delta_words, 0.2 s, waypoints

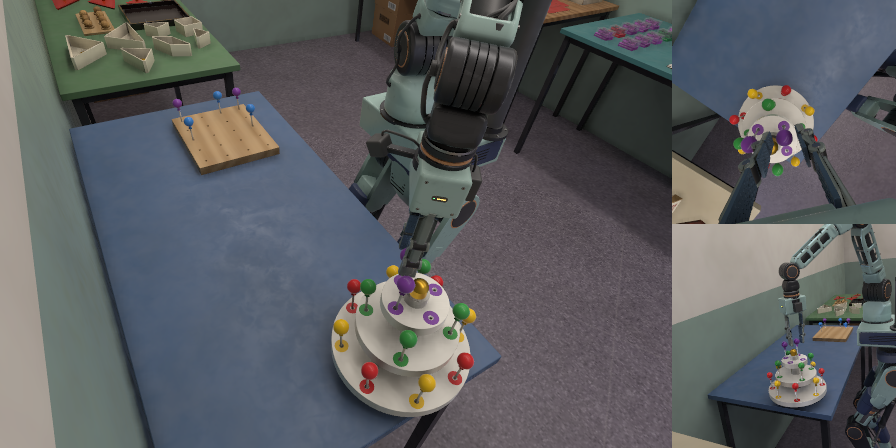R 144 457 411, -3 100 2, 13 -2 99, 40. Base. Camera 701, 5 70 71, 100 -7 0

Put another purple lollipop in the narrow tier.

R left 2 up 36 away 2 tipaway 0 B500500500
